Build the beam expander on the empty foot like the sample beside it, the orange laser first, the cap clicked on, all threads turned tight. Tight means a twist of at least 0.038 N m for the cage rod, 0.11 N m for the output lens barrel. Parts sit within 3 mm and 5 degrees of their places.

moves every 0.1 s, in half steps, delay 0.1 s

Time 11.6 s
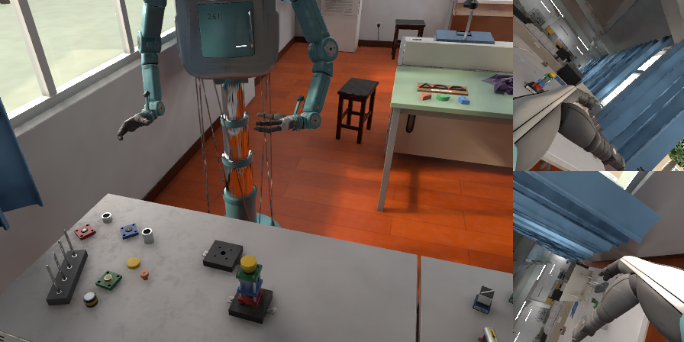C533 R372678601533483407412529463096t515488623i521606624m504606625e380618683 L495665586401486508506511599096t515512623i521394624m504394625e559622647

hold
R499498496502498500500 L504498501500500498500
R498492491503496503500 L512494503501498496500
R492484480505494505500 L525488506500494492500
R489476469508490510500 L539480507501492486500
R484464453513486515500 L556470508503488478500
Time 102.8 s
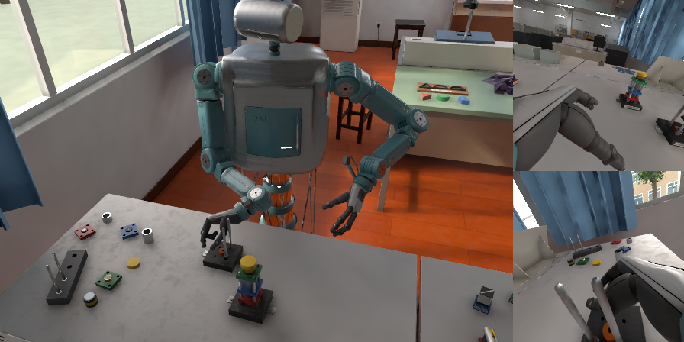C533 R453724485465553423409499541004t516533624i516561625m507543574e454696570 L549708495422562492489500599096t515512623i521394624m504394625e631670578

R522500503e500496492
R525498510t499496501e503498495
R528498512t498494501e505498497
R530498513t497492501e511500498
R534498514t497490501e514500501
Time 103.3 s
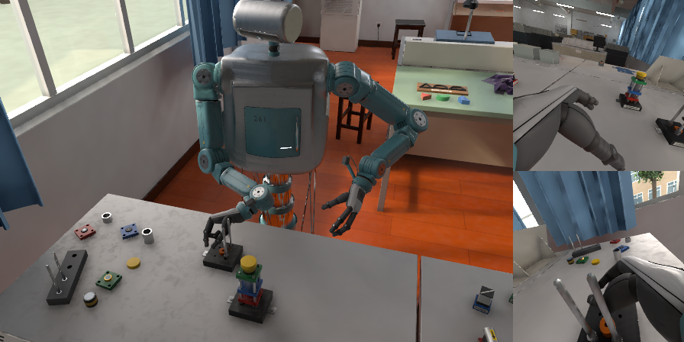C533 R455724487466553422408500540000t517539624i516561625m507543574e452696569 L548708495422562492489500599096t515512623i521394624m504394625e631670578

R536498514t497488501e515498499
R534498512500500502500t497486501e515496495
R527498508t498486502e515496495
R527498506t498484502
R527498506t499483503
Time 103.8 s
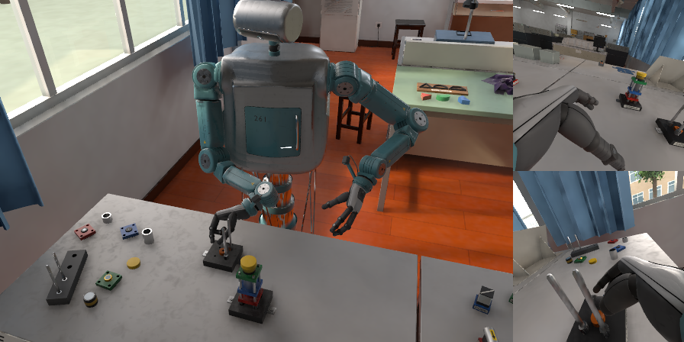C533 R459724491466553422408500540000t514538623i516561625m507543574e452697571 L548708495422562492489500599096t515512623i521394624m504394625e631670578

R527498506t499482503e525502506
R527498508t499481503
R527498508t500480503
R527498508t500479503
R521498507
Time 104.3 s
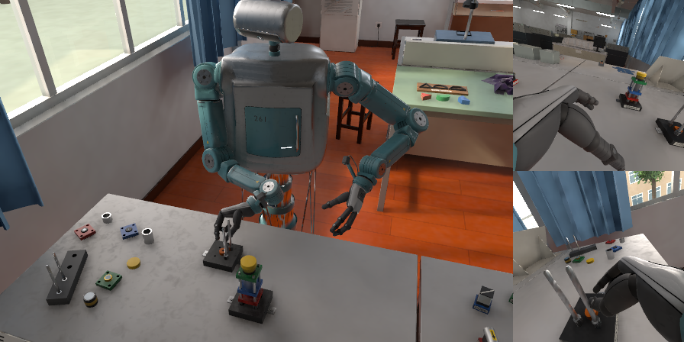C533 R463724494466553422408500540002t514535623i516561625m507543574e455697573 L548708495422562492489500599096t515512623i521394624m504394625e631670578

R508498508t501480503
R496498509
R494498507t501482502
hold
Rt501489501
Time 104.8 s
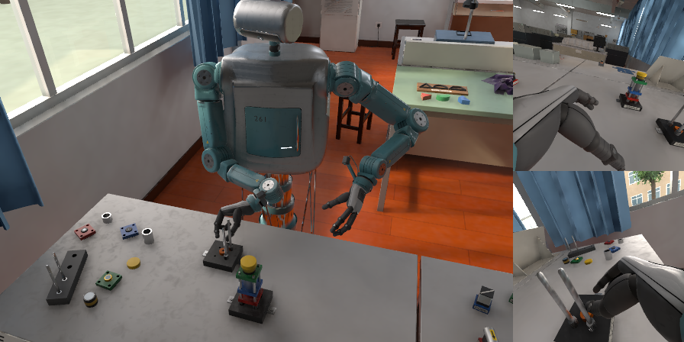C533 R462724496465553423409500541012t515526625i516561625m507543574e454698575 L548708495422562492489500599096t515512623i521394624m504394625e631670578

Rt501491501
R503498497t501492501
R484498480t501494501e500500500
R462498461t502495501e495498495
R450498448t502497501e492496488
R451498444t504499500
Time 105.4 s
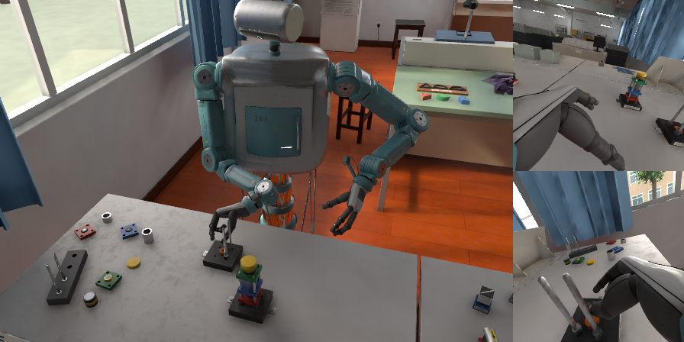C533 R456723490466553422408500540015t515523626i516561625m507543574e453698574 L549708495422562492489500599096t515512623i521394624m504394625e631670578

R482500461t502503499
R511500480t501507499e508490475
R521500499t499508499e506492483
R523500505t498505499e504496491
R525500510e509498496
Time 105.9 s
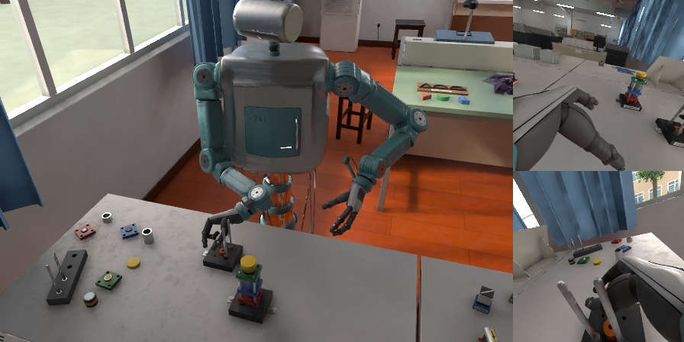C533 R454723485466553422408501540004t517533625i516561625m507543574e453696570 L548708495422562492489500599096t515512623i521394624m504394625e631670578

R528500514t497498500e512500501
R531500515t497494500e512500501
R533500516t496491501e511500498
R536500514t496488501
R534500512t495486502
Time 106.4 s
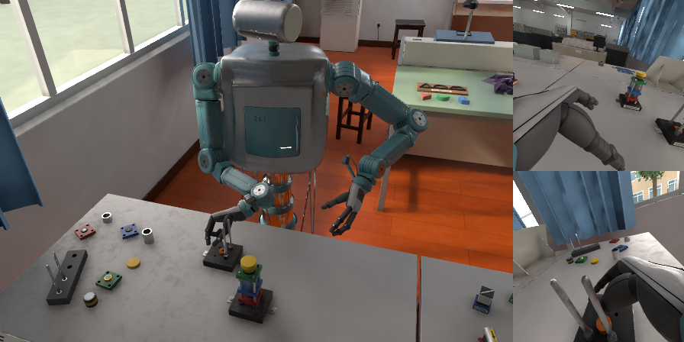C533 R458724489467553422408501539000t515539623i516561625m507543574e452697571 L548708495422562492489500599096t515512623i521394624m504394625e631670578

R527500508t497486502
R527500508t498483503e510496490
R527500508t498482503e507494487
R525498508t498481503e507494489
R525498508t499480503
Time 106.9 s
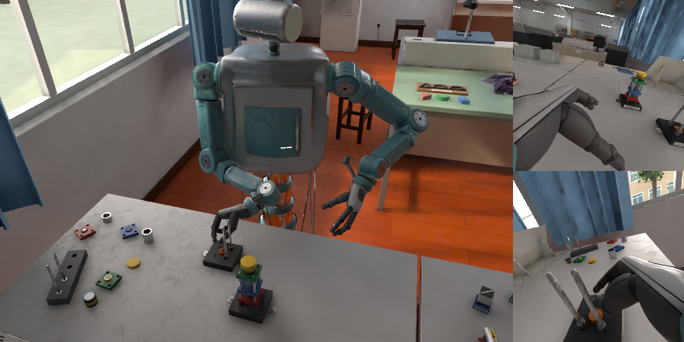C533 R461724492466553422408500540000t514539623i516561625m507543574e453697570 L548708495422562492489500599096t515512623i521394624m504394625e631670578

R527500508t499479503
R527500508t500478503
R521500507e507498495
R508498510t501478503e499504506
R490498508e496508520
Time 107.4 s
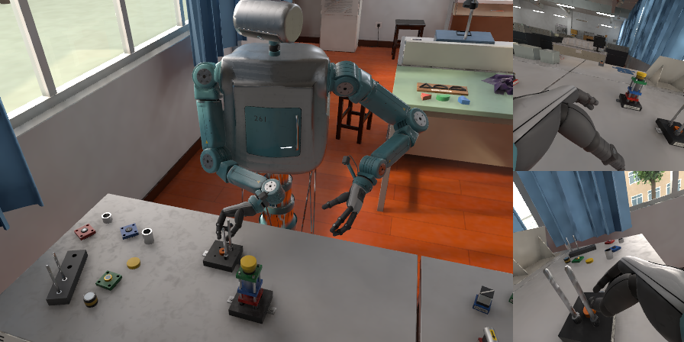C533 R463724495466553422409500540005t514533624i516561625m507543574e453697571 L548708495422562492489500599096t515512623i521394624m504394625e631670578

R472498490t501480502e500508520
R459498464t501485501e502504511
R450500448t503490501e501498494
R451500442t506494501e496492481
R481500457t505499501e506490475
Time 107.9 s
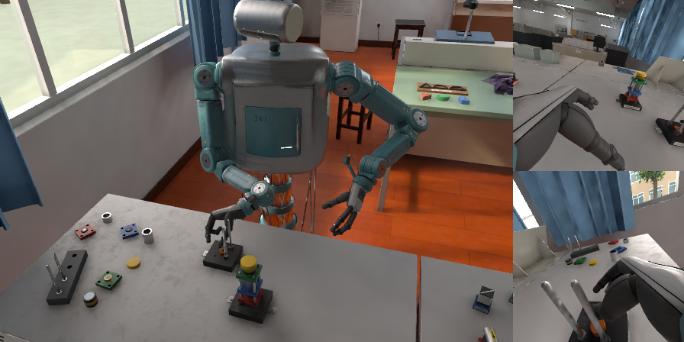C533 R453724488467553422408500540020t513517626i516561625m507543574e452698573 L549708495422562492489500599096t515512623i521394624m504394625e631670578

R512498474t504504500e513488470
R524500495t501509499e509492479
R526500504t500508499e507496489
R528500510t498505499e512498494
R529500515t497501499
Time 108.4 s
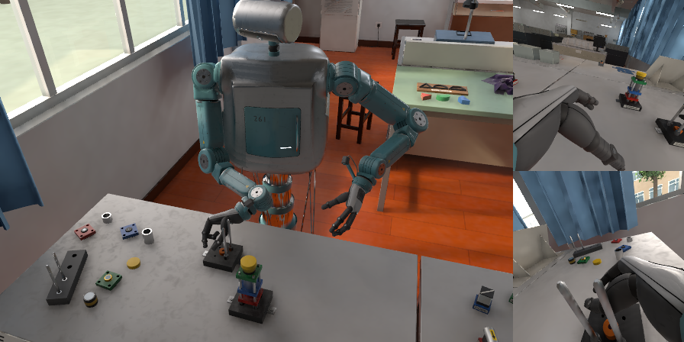C533 R454724485467553422408501540005t519532625i516561625m507543574e452696569 L548708495422562492489500599096t515512623i521394624m504394625e631670578

R531500515t496497500
R533500516t495494500e513498497
R537500517t495490501
R539500517t494487501
R536498512t496485502
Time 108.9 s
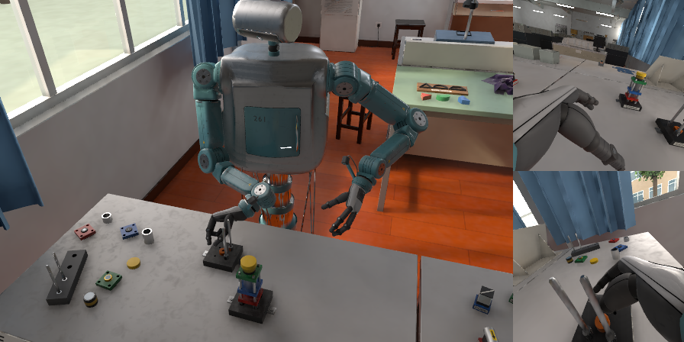C533 R458724490467553422408501539000t515540622i516561625m507543574e452697571 L548708495422562492489500599096t515512623i521394624m504394625e631670578

R527498508t497484502e510496490
R526498510t498482503e507496487
R526498510t498481503e508496490
R527500508t499480503
R527498508t499479503
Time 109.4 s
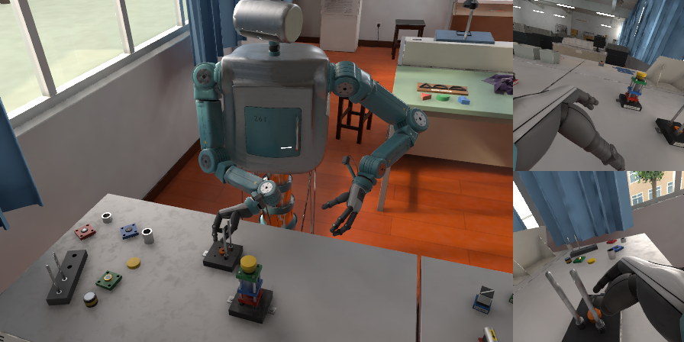C533 R462724493466553422408500540000t514538622i516561625m507543574e453697570 L548708495422562492489500599096t515512623i521394624m504394625e631670578

R527498508t500478503
R521500509t501480503e507498495
R508500510t501479503e499502506
R493498511t501479503e498508520
R497498514e503510525
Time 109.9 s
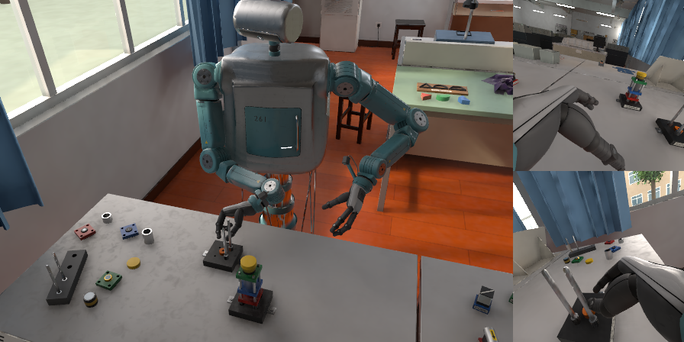C533 R463724496466553423409500540008t514529624i516561625m507543574e453697572 L548708495422562492489500599096t515512623i521394624m504394625e631670578

R507498516t501485502e509508525
R515498524e516508528
R518498529t500490501
R513500523t500496501
R506502518t500511499
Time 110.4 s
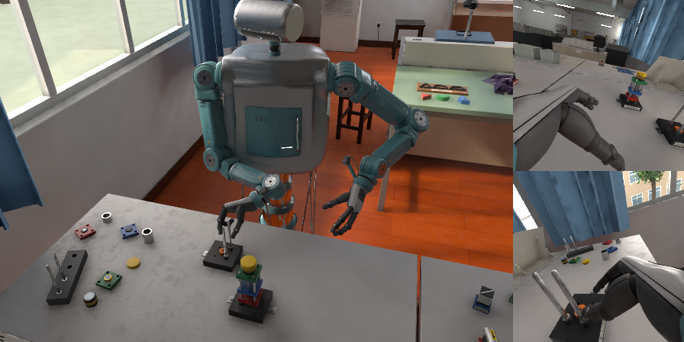C533 R465723501466553422408500540021t515516626i516561625m507543574e455699578 L549708495422562492489500599096t515512623i521394624m504394625e631670578

Rt500515498
R501500504t500513498
hold
Rt500503500
hold
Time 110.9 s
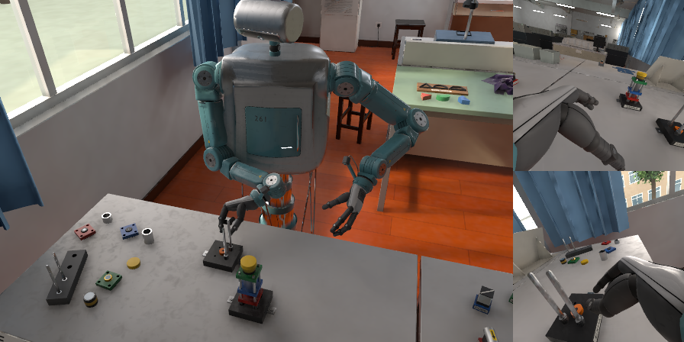C533 R465723502466553422408500540006t515531625i516561625m507543574e455699579 L549708495422562492489500599096t515512623i521394624m504394625e631670578

Li499500500m500507500
Li497500500m500533494
Li495500500m501556473
Li495500500m502553456
Lm502531459
hold
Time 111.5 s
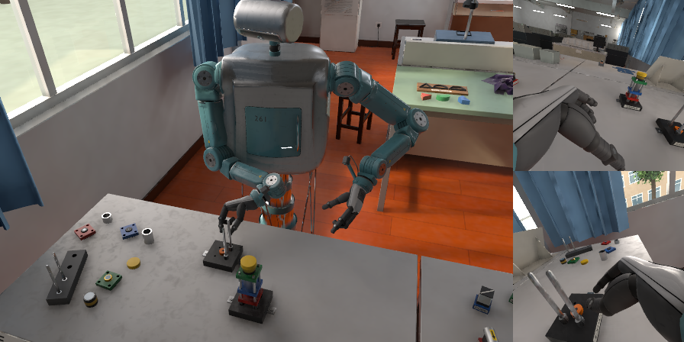C533 R465724502466553422408500540006t515532625i516561625m507543574e455699579 L549708495422562492489500599074t515512623i516395624m505452593e631670578

Lm500503491
Lm500500494
hold
hold
hold
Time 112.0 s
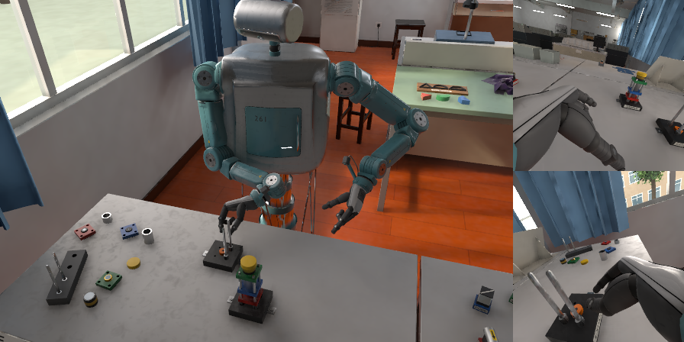C533 R465724502466553422408500540006t515532625i516561625m507543574e455699579 L549708495422562492489500599072t515512623i515395624m506456575e631670578

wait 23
R492498498500498500500 L492498500500500498500t500497501i500508502
R480496498500496500500e488506516 L480494500501498496500t500492502i500514502
R458494497502494500500e478510532 L461488500502496492500t500489501i500516501
R438488494502490498500e466510542 L445484500501494488500t500488501i500512500
R416484491502486498500 L424478499502492484500t500490500i500510500
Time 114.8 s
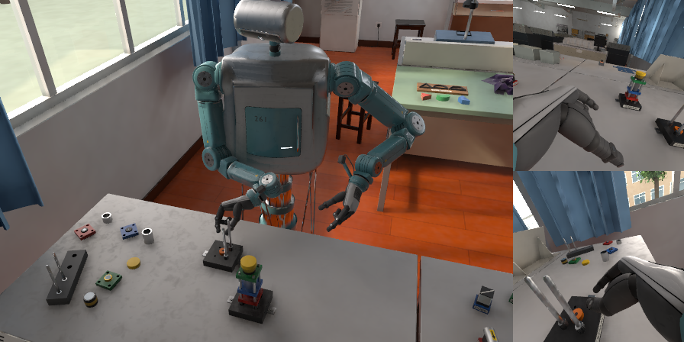C533 R459723502469554422407500537006t515532625i516561625m507543574e451701584 L543706495424565491488500599056t515503625i515410626m506456574e624678577

R402482490502484500500 L408478500502490482500t500490500i500512500
R394482489502482498500e414494536 L398478498502490480500t500490500i500512500
R394482489504482499500e421490542 L396482499505490479500t500490500i500511500
R394480489504482501500 L398490500505490479500t500490500i500512500
R392480488502482500500 L400500500505488479500t500491500i500505500
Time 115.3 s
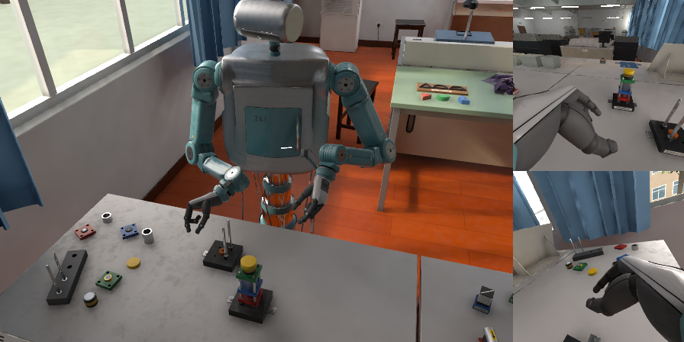C533 R434718499482557420402500522006t515532625i516561625m507543574e429699594 L518702495438577487479500598033t515489625i515426626m506456574e593697564

R392480488502480498500 L402514499504490480500t500491500i500506500e383516455
R392480488502480498500 L404530499506490481500t500490500i500504500e410498445
R394480489504482501500 L410548500506490483500t500499500i500502500e432486440
R394478487504482501500 L416558500503492484500t500491498i501512497m500500499e431488460
R394480487504482501500 L423566497505492485500t500497500i500501500m501500500e425492485
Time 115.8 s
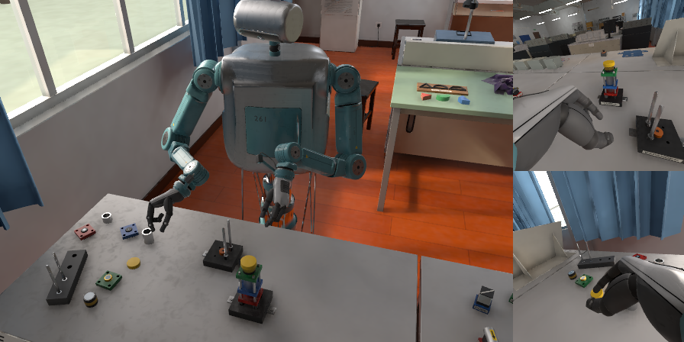C533 R406713495496559419400500505006t515532625i516561625m507543574e405687601 L494710494453587485470500595019t515478625i516433626m506456574e569697552

R398482489504484499500 L429568498505494487500t500495499i500504499e425492498
R410484492504486499500 L438564501505494489500t501487497i501510497m500500498e440490495
R428486492502488500500 L452556502504496491500t500499500i499498500m499500501e457486480
R450490493500492500500 L469538499501498494500t500500501i499495501e475486476
R470494497500494500500 L482522498500498498500e487488483
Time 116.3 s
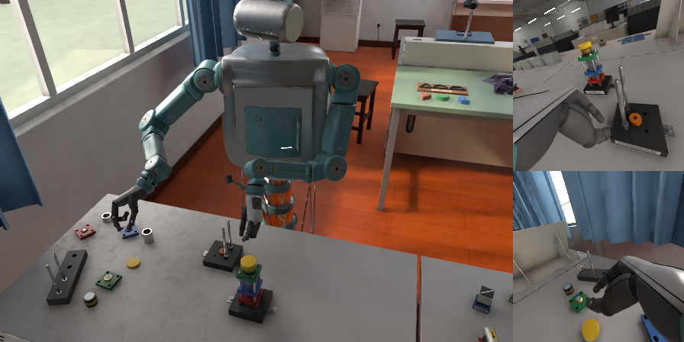C533 R383708492507561421400500491006t515532625i516561625m507543574e391673603 L478726494464592486465500594005t516468623i516441624m506456573e554694548

R486496499 L492510500e495492487
L498504500t500501500e501492486
R500502500 Le505494487
hold
hold
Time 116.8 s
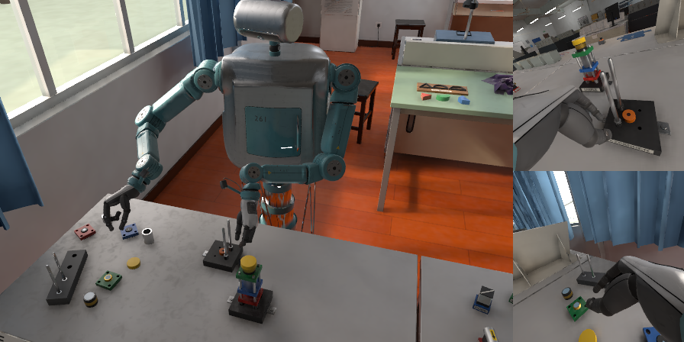C533 R380708492509561421401500489006t515532625i516561625m507543574e390671604 L476728494465593486464500593012t515472624i515435625m506456575e554692545

hold
L494504499500500498500t500499500e497494487
L488510497e492488482
L483512494e487488485
L479510493e484488488
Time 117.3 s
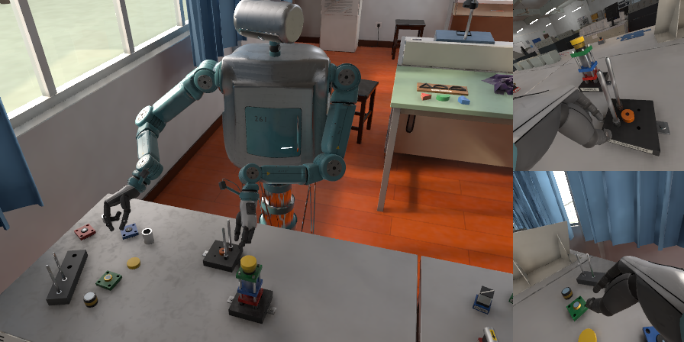C533 R380708492509561421401500489006t515532625i516561625m507543574e390671604 L475729493466593486464500593011t515472624i515435625m506456575e553690542

L481508494e485488486
L483504494e487486487
L487502495e489488487
L487500495e490488488
hold
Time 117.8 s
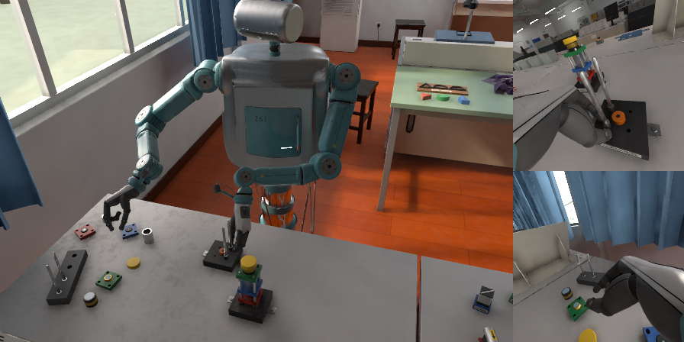C533 R380708492509561421401500489006t515532625i516561625m507543574e390672604 L470731492466593486464500593011t515471624i515435625m506456575e549687539

hold
hold
Lt500495500i500504500
hold
R500500500502500500500 Lt500495500i500504500
Lt499495500i500504500
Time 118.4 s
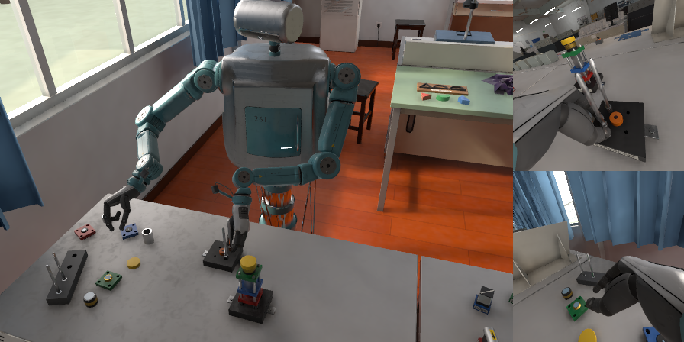C533 R380708492509562422401500489006t515532625i516561625m507543574e389671604 L470731492465593486464500593005t516467624i515438625m506456575e549687539

Lt499496500i500504500
Lt500500499i500501500
Lt501489496i502511496m500500498
Lt503477490i504522490m501500497
Lt504469486i506530485
Li506528486m500500497
L500500500500502500500m500500497
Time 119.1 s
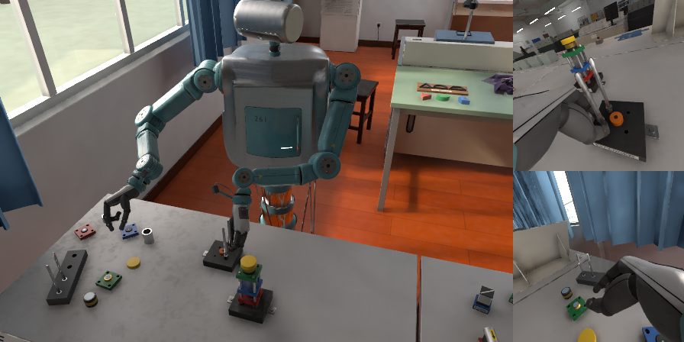C533 R380708492509562422401500489006t515532625i516561625m507543574e389671604 L470731492466593486464500593000t515464624i516442625m507456572e549687539

L498500500500506500500m500500497e508494490
L498500500500512500500m500500497e515488479
L500500498502518500500
L500500498502526500500m500500497
L498500498500532500500e533492479
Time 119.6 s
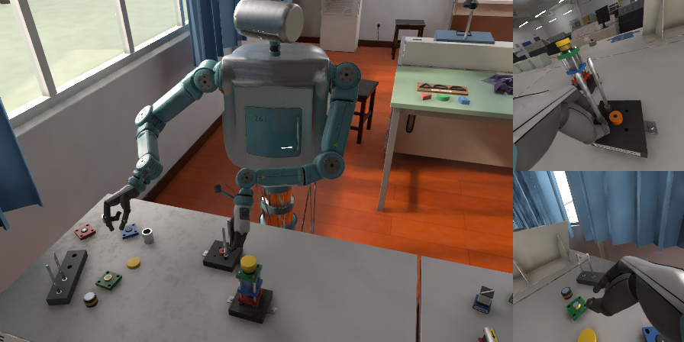C533 R380708492509562422401500489006t515532625i516561625m507543574e389671604 L470731492464593491476500597000t516464624i516442625m506456568e553685535

L498498498500534500500
L498500498500536500500m500500497
L498500498500536500500
L498498498500536500500
L498500498502534500500m500499498
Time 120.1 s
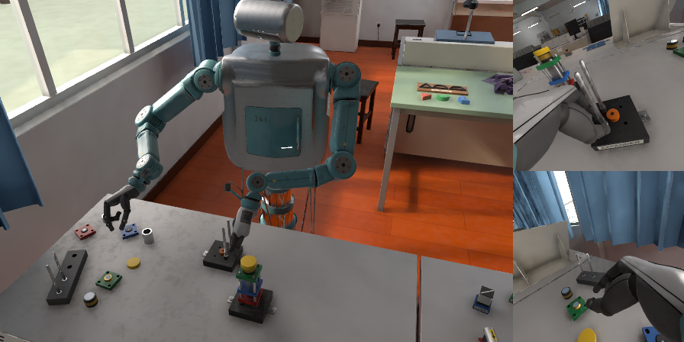C533 R380708492509562422401500489006t515532625i516561625m507543574e389671604 L470731491464593503508500600000t517464624i516442625m507456564e561682530

L497500497502530502500
L496498499500522502500e514486483
L496498501500514500500
L496498501500508500500t499471486
hold
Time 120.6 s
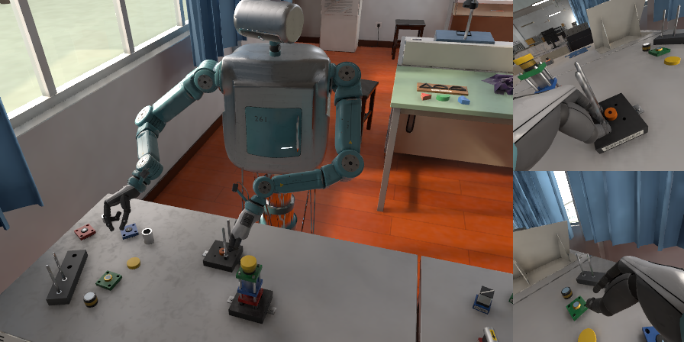C533 R380708492509562422401500489006t515532625i516561625m507543574e389671604 L470731491465593509525500597001t519464624i516442625m507455563e565679526

hold
Lt498477491i504521491
Lt499492498i501508498
Lt500501500i500499500
Lt500501500i500499500
L496500501t500502499i500498499
Lt500502499i500499499
Lt500503500i500497500
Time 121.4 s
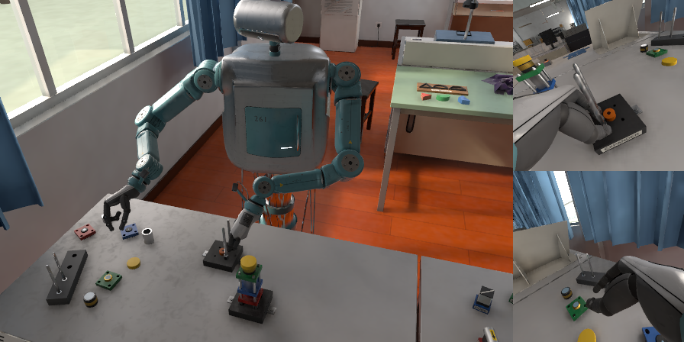C533 R380708492509562422401500489006t515532625i516561625m507543574e389671604 L469731491464593509526500597005t519466624i516439625m507455563e565679526

hold
Lt500503500m500500502
Lt499503500m500499504
Lt498503500i500499500m500501505
L504498499500498500500t497502500i499498500m500502507
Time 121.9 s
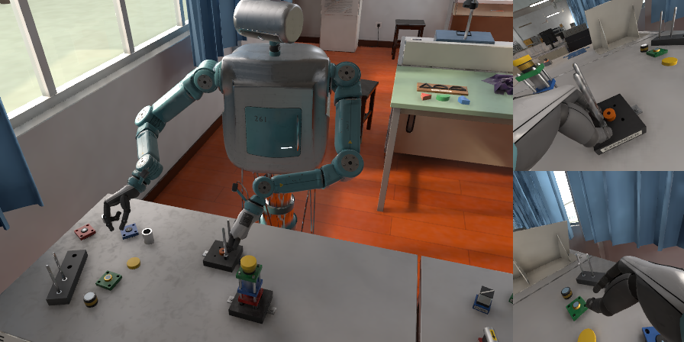C533 R380708492509562422401500489006t515532625i516561625m507543574e389671604 L469731491464593509526500597010t518470624i516436625m507454565e565679526

L510494500500492500500m500501505
L518488500500484500500
L527484498500478500500m500500502
L529480498500476500500m499500502
L529482498500476500500
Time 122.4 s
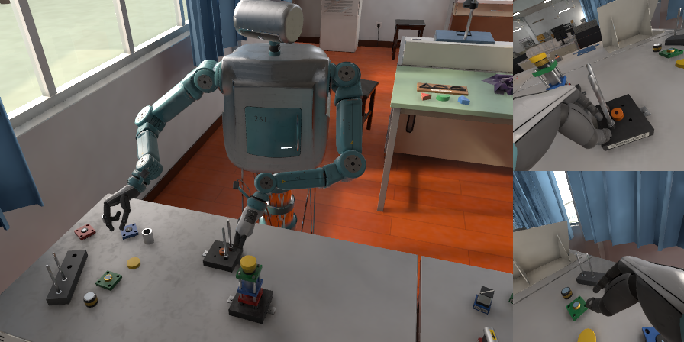C533 R380708492509562422401500489006t515532625i516561625m507543574e389671604 L475727491463593504511500599012t515472624i515434625m507456572e568681528

L521488499500482500500m500500502
L513492499500490500500m500500502
hold
L502498500
hold
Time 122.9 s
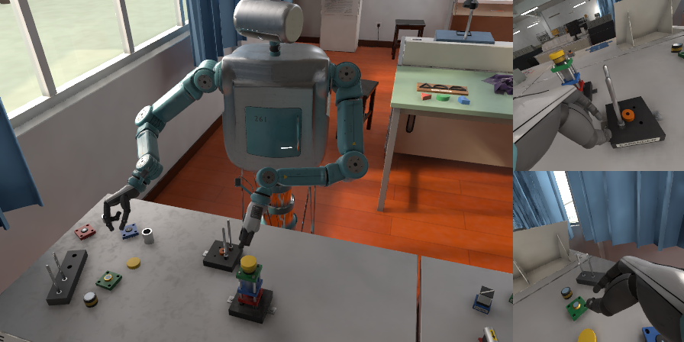C533 R380708492509562422401500489006t515532625i516561625m507543574e389671604 L478725490463593501502500600012t515472624i515434625m506456574e569682529

hold
L500500500500498500500
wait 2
L509496498
L520492492501500504500e524494493
L538486486500498508500e546492494
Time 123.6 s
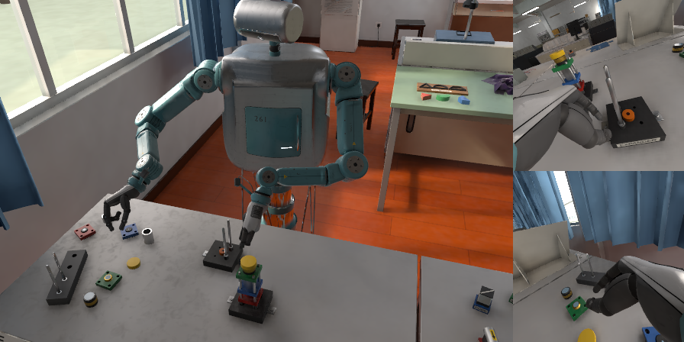C533 R380708492509562422401500489006t515532625i516561625m507543574e389671604 L479725490463593501501500600012t515472624i515434625m506456574e571682528

L556478480499498512500
L576470474500496516500
L589464469501496521500
L596462466501496521500e606472513
L596462464500496520500e603464517
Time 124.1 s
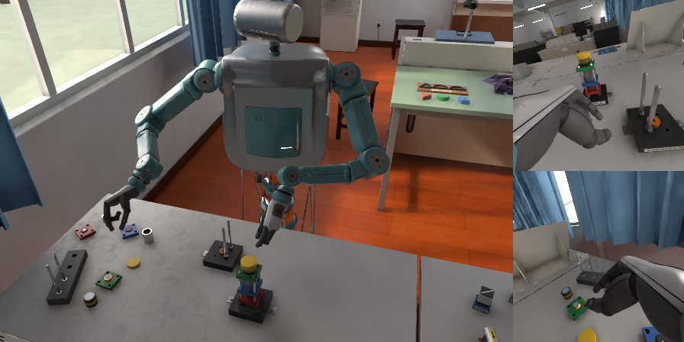C533 R380708492509562422401500489006t515532625i516561625m507543574e389671604 L497717483450586500498500600012t515472624i515434625m506456574e594678530

L596460464499494522500e599462524
L598462465499494522500e594458529
L598462465499496522500
L596462464500496520500
L594462466500496520500
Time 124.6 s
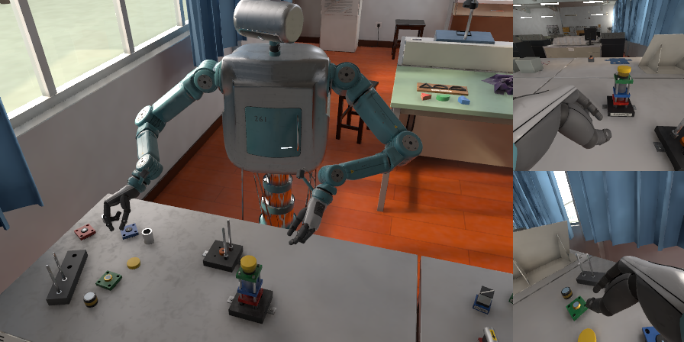C533 R380708492509562422401500489006t515532625i516561625m507543574e389671604 L522706474434575496494500600012t515472624i515434625m506456574e618666538

L591464467498494520500
L580468471498494518500
L567474476499496514500
L545482483498498510500
L527490490499498506500
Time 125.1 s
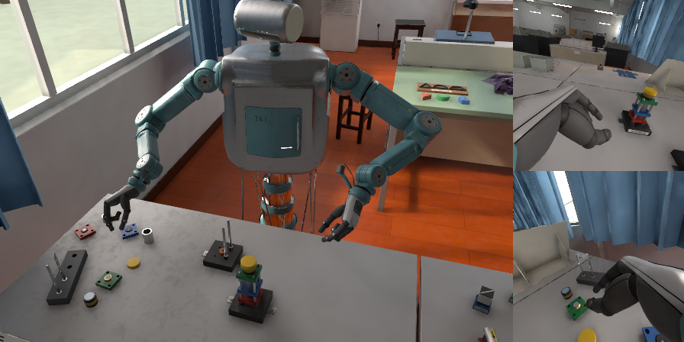C533 R380708492509562422401500489006t515532625i516561625m507543574e389671604 L543697466423564492490500599012t515472624i515434625m506456574e629655544

hold
L504500499
hold
L500500500
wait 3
R500502500 L500502500
R500512498e535554508 L500512500e498518502
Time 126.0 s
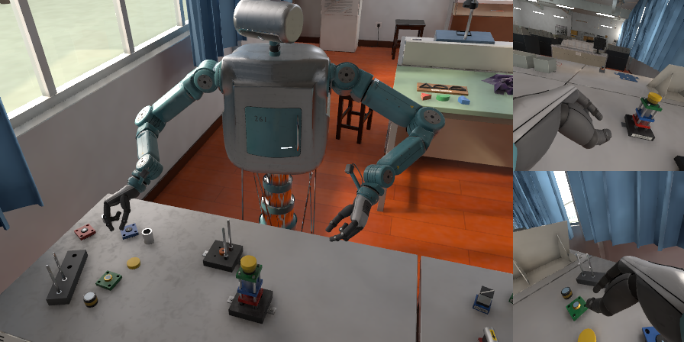C533 R380708492509562422401500489006t515532625i516561625m507543574e389671604 L545696465422562491489500599012t515472624i515434625m506456574e630654545

R500528498e579614512 L500530500502502500500e496550507
R500546502e607642506 L500546500e493574513
R498546502e614632493 L500548498e493580515
R498540502e611614480 L500540500e493576513
R500526500e604592468 L500526500e493564513
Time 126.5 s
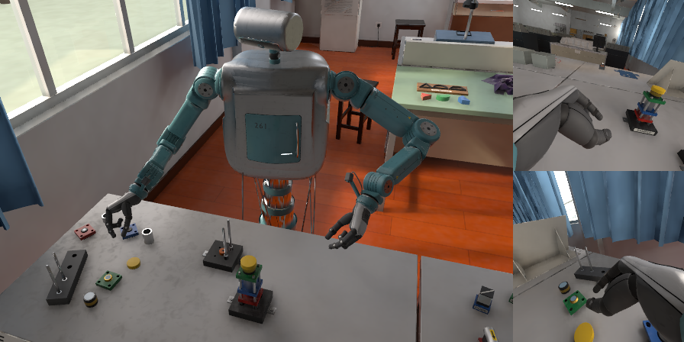C533 R380717492509562422401501489006t515532625i516561625m507543574e414702603 L545706465422562493490499600012t515472624i515434625m506456574e628671548

Re585558468 L500508500e493542513
Le494518507
hold
hold
R500502500
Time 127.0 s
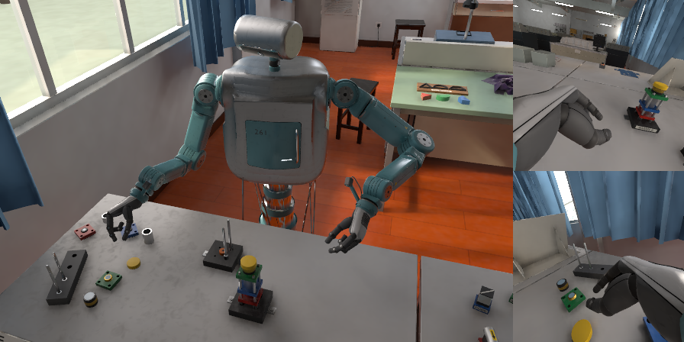C533 R380719492509562422401500489006t515532625i516561625m507543574e425710599 L545708465422562492490500600012t515472624i515434625m506456574e627677549

R498502500t500497500i500504500
R493502496502500500500t500495500i500505500
R483502492504500501500
R469504483510498502500
R452506475514496503500i499501500
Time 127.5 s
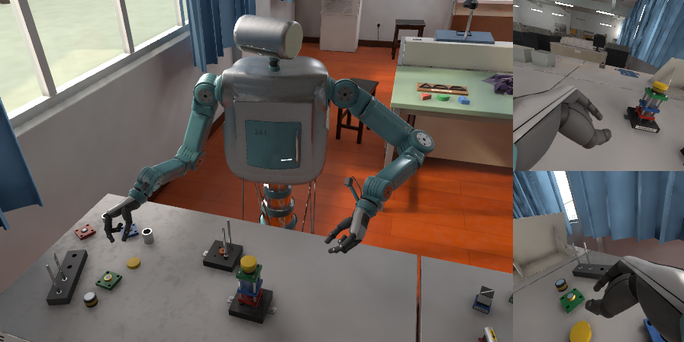C533 R378720491509563423401500489012t515527625i516566625m507543574e422708596 L545708465422562492490500600012t515472624i515434625m506456574e627677549

R436508467520496504500
R425512461523496505500
R418512455525496506500
R414512454525496508500
R415510457523496507500
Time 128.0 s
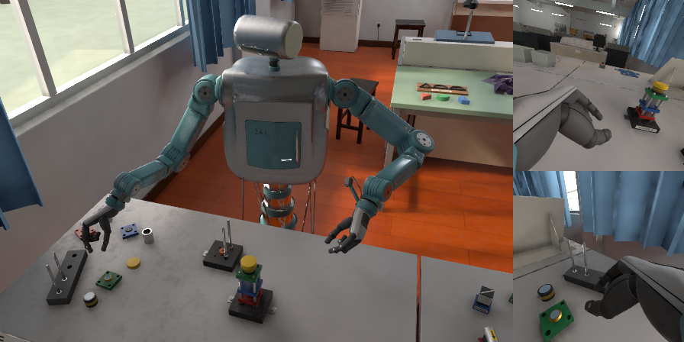C533 R359723481508577437401498485013t515527625i515566625m507543574e407698580 L545708465422562492490500599012t515472624i515434625m506456574e627677549

R423510460523496505500
R438508468519496506500
R452506475513498505500
R471506483509498504500
R482502490
